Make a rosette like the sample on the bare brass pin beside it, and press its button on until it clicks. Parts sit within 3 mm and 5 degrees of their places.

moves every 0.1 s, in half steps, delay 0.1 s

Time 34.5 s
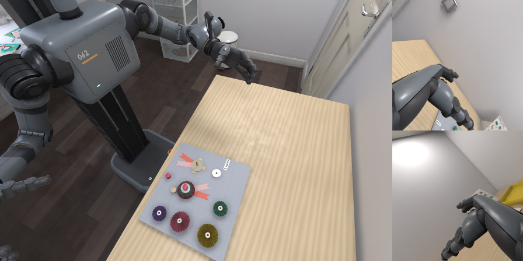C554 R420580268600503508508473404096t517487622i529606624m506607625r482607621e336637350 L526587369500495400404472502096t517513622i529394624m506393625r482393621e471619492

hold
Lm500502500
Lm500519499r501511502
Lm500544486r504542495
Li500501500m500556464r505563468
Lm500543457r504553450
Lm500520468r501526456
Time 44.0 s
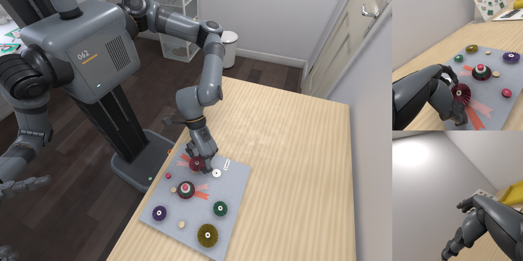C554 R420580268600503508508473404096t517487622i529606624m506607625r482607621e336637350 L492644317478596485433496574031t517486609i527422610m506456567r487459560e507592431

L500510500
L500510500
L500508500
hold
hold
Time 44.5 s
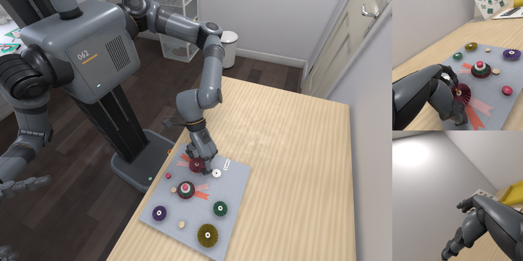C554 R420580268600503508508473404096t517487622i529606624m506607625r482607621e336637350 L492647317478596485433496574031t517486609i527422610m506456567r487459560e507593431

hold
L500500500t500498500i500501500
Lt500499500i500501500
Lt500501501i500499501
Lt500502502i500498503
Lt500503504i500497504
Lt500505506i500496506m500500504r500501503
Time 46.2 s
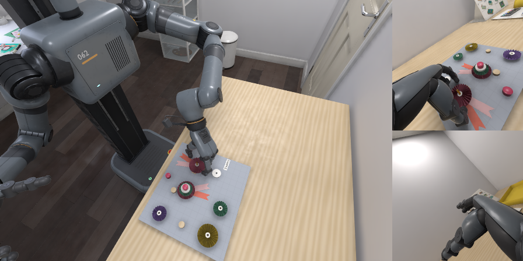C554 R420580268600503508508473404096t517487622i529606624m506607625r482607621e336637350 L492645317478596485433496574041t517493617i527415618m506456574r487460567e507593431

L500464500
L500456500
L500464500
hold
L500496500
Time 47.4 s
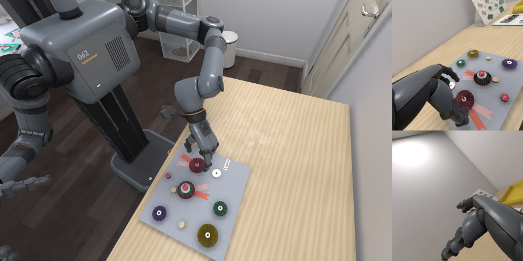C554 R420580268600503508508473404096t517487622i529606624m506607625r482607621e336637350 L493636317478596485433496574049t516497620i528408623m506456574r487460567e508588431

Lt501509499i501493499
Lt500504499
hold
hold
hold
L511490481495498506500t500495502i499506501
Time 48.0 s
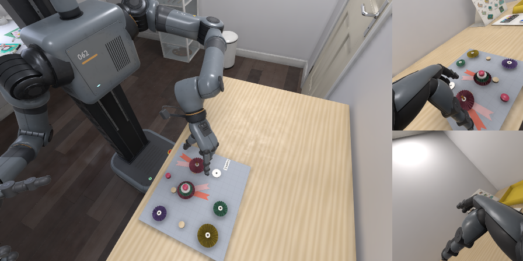C554 R420580268600503508508473404096t517487622i529606624m506607625r482607621e336637350 L493636317478596485433496574071t517513622i529396624m506456574r487460567e508588431

L524482459491496512500t500489502i499511501
L533486439485492517500i499511500
L541494425480490523500t500490500i499508499e482532461
L544500420478490524500t500490500i499507499
L546504419477488526500t500496500i500502500
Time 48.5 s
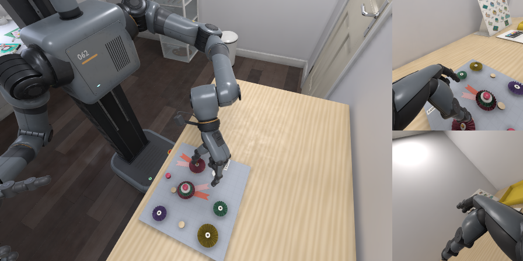C554 R420580268600503507508473404096t517487622i529606624m506607625r482607621e336637350 L500633303465589472429494570051t517500624i528410625m506456574r487460567e506592425

L545508417477488526500t500485500i499514500m500500498r500500498
L541514422478488524500t500497500i500502500m500500501r500501500
L532528440484490518500t500491500i499509500m500500499r500500499
L522536460489494511500t500504500i501495500m500500501r500500501
L511526481494496505500
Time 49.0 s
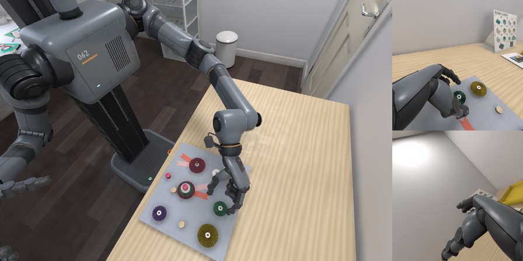C554 R420580267600503507508473404096t517487622i529606624m506607625r482607621e336637350 L509637283451575455425490565035t517489624i527419625m506456574r487460566e497599410

L504510495m500500501
hold
hold
L501516502t500499500i500501500
L503530500t500497500i500504500
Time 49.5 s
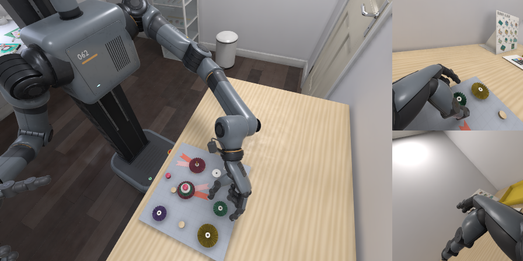C554 R420580268600503508508473404096t517487622i529606624m506607625r482607621e336637350 L510639281451573453424490565042t517493624i527414625m506456575r487460566e495601407

L503532500
L500524500i500504500
L500514500i500504500
Lt500499500i500504500
L500500500t500498500i500505500
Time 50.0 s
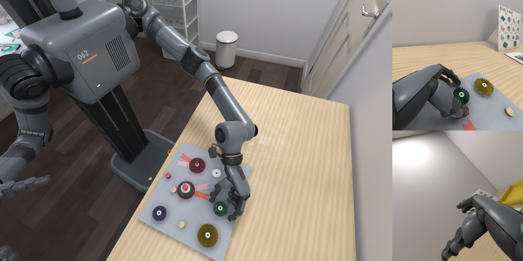C554 R420580268600503508508473404096t517487622i529606624m506607625r482607621e336637350 L511646281451573453424490565036t517490624i527420625m506456575r487460566e493603406

Li500505500
Lt500497500i500506500
Lt500497500i500506500
Lt500497500i500506500
Lt500496500i500506500
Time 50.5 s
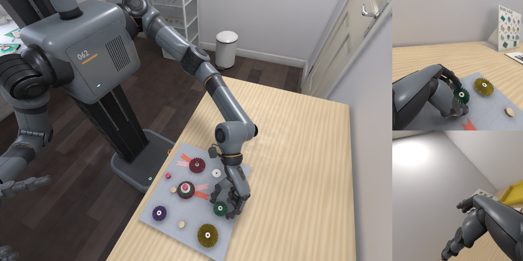C554 R420580268600503508508473404096t517487622i529606624m506607625r482607621e336637350 L511646281451573453424490565029t517487624i526428625m506456575r487460566e493603406

Lt500495500i500507500
Lt500498499i500503499
L500496500t500495499i499506498m500500498r500500498
L498478501m500500497r500500497
L496458505t501493500i500507499
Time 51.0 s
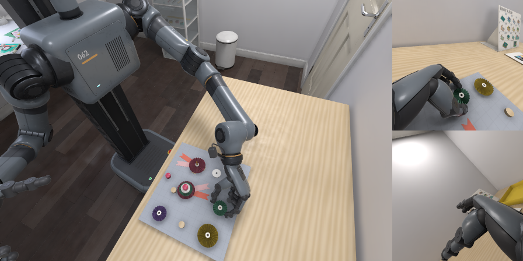C554 R420580268600503508508473404096t517487622i529606624m506607625r482607621e336637350 L511645281451573453424490565026t516486623i525432625m506456574r487460566e493603406

L491450525m500500497r500500497
L480456546
L472474568m500500497r500500497e533508578
L464492581e527516588
L461500586m500500497r500499498e522514590
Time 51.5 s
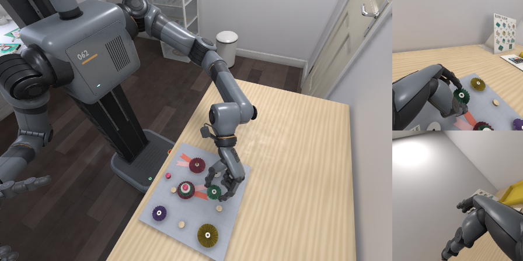C554 R420580268600503508508473404096t517487622i529606624m506607625r482607621e336637350 L506635292451573452424491564025t516486624i525432625m506456570r487460561e500601418

L458502586e516510586
L461502581e510506581
L465504575503502500500e505504572
L473512559
L481520540
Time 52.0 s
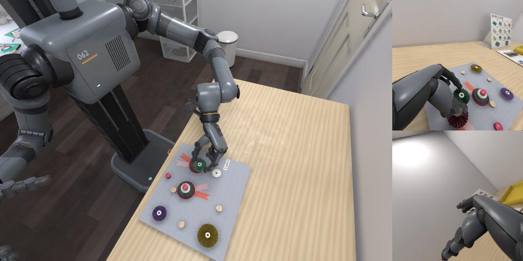C554 R420580268600503508508473404096t517487622i529606624m506607625r482607621e336637350 L496635314451573453424491564025t516486624i525432625m506456567r487459560e504604441

L490516520
hold
hold
L500500500
hold
L500504500
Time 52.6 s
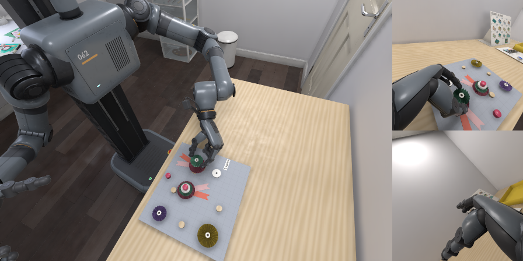C554 R420580268600503508508473404096t517487622i529606624m506607625r482607621e336637350 L494638318451573453424490565025t516486624i525432625m506456567r487459560e504605446

L500510500
L499512498
L499510498
L500510500
L501510502
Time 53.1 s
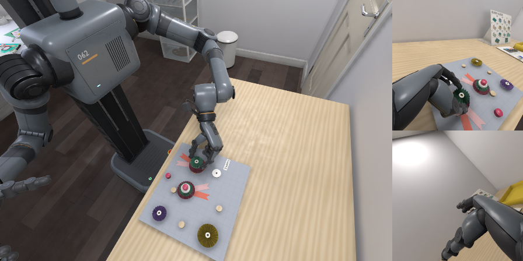C554 R420580268600503508508473404096t517487622i529606624m506607625r482607621e336637350 L494640317450573453424490565025t516486624i525432625m506456567r487459560e503606446

L501510502
L500510500
L500512500
L500510500
hold
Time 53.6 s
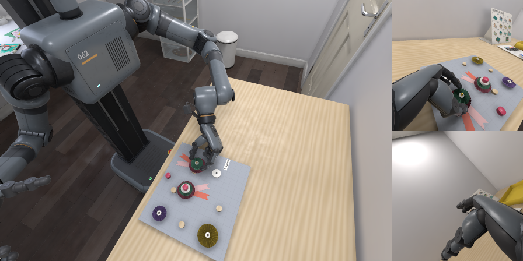C554 R420580268600503508508473404096t517487622i529606624m506607625r482607621e336637350 L494644317450573453424490565025t516486624i525432625m506456567r487459560e503607446

L500502500
hold
Lt502494499i499505498
hold
Lt502498500i500499500
Lt501508501i501489502m500500502r500500501
Lt500515501i502472501m500500505r500501503
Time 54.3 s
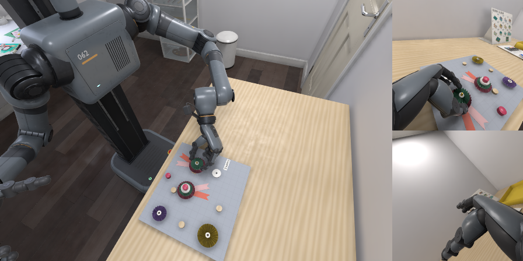C554 R420580268600503508508473404096t517487622i529606624m506607625r482607621e336637350 L494644317451573453424490565026t517486624i525432625m506456567r487459560e502607446

L500500500t499524499i503469499m500500506r500501505
Lt499520498i502477498m500500506r500501506
Lt500513497i501489498
Li501494498
hold
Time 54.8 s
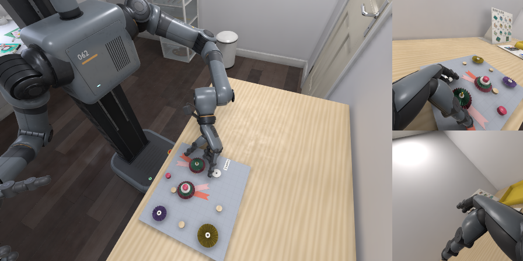C554 R420580268600503508508473404096t517487622i529606624m506607625r482607621e336637350 L494644317450573453424490565067t517511623i529398625m506456575r487460566e502607446

Lt500501500
hold
hold
hold
L502476499t500497501i500501500
L505454496500502497500t500492502i500506500
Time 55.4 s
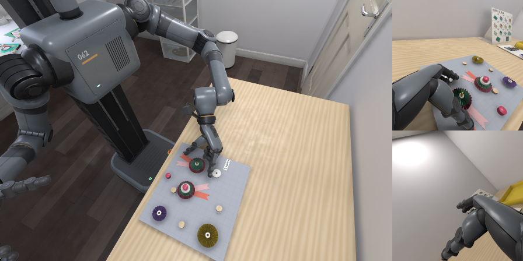C554 R420580268600503508508473404096t517487622i529606624m506607625r482607621e336637350 L494644317451573453424490565070t517513622i529399625m506456575r487460567e502607446

L519452488507510489500t500489502i499509500
L532466480514518482500t499490501i499508499
L541480471514520479500t500490498i500508494
L544494468514520479500t500490493i499510488
L542510472514520479500t500489488i499511485
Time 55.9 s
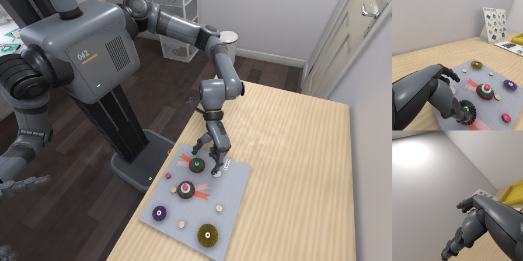C554 R420580268600503508508473404096t517487622i529606624m506607625r482607621e336637350 L500635314455582464431493572050t517500624i527411624m506456575r487460567e506599439

L537522476514520479500t500489486i500504493
L522536483514516482500t500496493i500503494
L508542491509512485500t500498497i500500499
L502528499504506492500t500498502i500505497m500500499r500500499
L501510502t500499497i500500499m500500499r500499500
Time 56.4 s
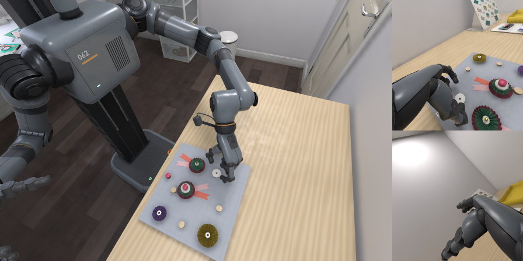C554 R420580267600503507508473404096t517487622i529606624m506607625r482607621e336637350 L508642309466592482443495582032t517487610i527422610m506456575r487460567e505596427

Lt500498499i500503499r500500499
Lt500500497i500498500m500500501r500500501
L500502500t500499499i500503500m500500501
L500514500t500496499i500505500
L500526500
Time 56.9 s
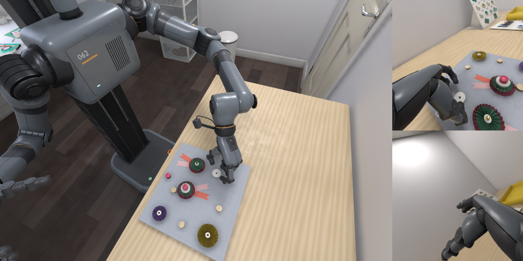C554 R420580268600503508508473404096t517487622i529606624m506607625r482607621e336637350 L509644309467593482443495582028t517485608i527424609m506456575r487460567e505597427

L500528500t500495499i500505500
L500524500t500496500i500505500
L498516501i500505500
Lt500497500i500505500
L500500500t500497500i500505500
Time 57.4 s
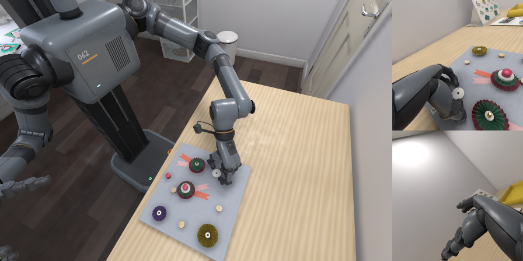C554 R420580268600503508508473404096t517487622i529606624m506607625r482607621e336637350 L509650309467593482443495582018t517479608i526433609m506456575r487460567e504599427

Lt500497500i500505500
Lt500496500i500505500
Lt500500499i500501499r500500499
Lt500498498i500502498m500500498r500500498
Li500502498m500500497r500500497
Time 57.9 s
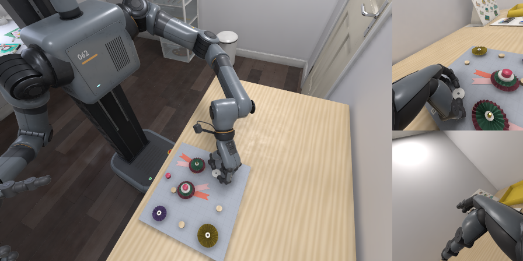C554 R420580268600503508508473404096t517487622i529606624m506607625r482607621e336637350 L509649309467593482443495582014t517476608i525437609m506456575r487460567e504599427

L500498500t501496499i500503499r500500497
L500484500m500500497r500500497
L497468500t500499500m500500497r500500497
L489448506500496500500m500500497
L477438513500488500500r500499498
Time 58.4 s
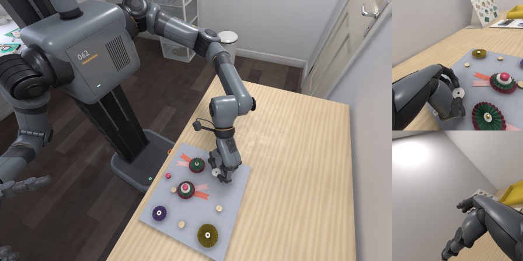C554 R420580268600503508508473404096t517487622i529606624m506607625r482607621e336637350 L508645309466593482443495582013t517475608i526436609m506456570r487460562e505598427

L451450525502480499500i500503499e512476526
L430474534502476499500
L436502532500478500500
L454524523500484500500t501498499m500500499
L476522511t501497499i500505498
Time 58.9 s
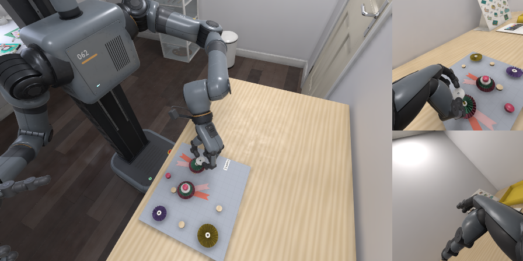C554 R420580268600503508508473404096t517487622i529606624m506607625r482607621e336637350 L495638316471593476429496570013t517475608i525437609m506456569r487459561e507593433

L492508503500498500500t501498499i500504498
Lt500498499
hold
hold
L497504500
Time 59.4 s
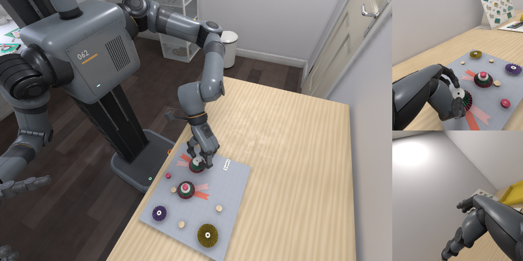C554 R420580268600503508508473404096t517487622i529606624m506607625r482607621e336637350 L493640317472593476427496568012t517475608i525436609m506456568r487459561e507594434

L496508501501500502500
L497510502
L500510503
L500510500
L500510500
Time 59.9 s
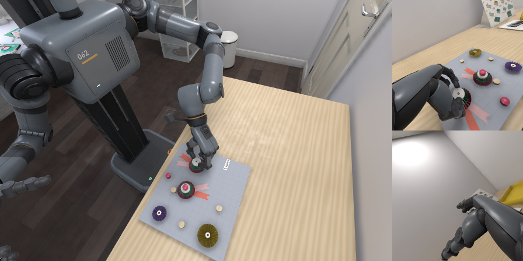C554 R420580268600503508508473404096t517487622i529606624m506607625r482607621e336637350 L492642317471593476427495568012t517475608i525436609m506456568r487459561e507594434

L500510500
L501510502
L501508502
hold
L500500500
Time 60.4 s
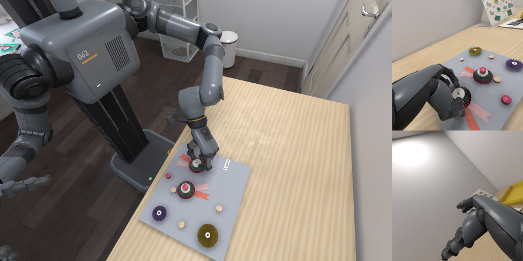C554 R420580268600503508508473404096t517487622i529606624m506607625r482607621e336637350 L492644317471593476427495568012t517475608i525436609m506456568r487459561e507595434

hold
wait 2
Lt500499499i500503499
L500502500i500501500
Lt500501500i500499500
Lt500502500
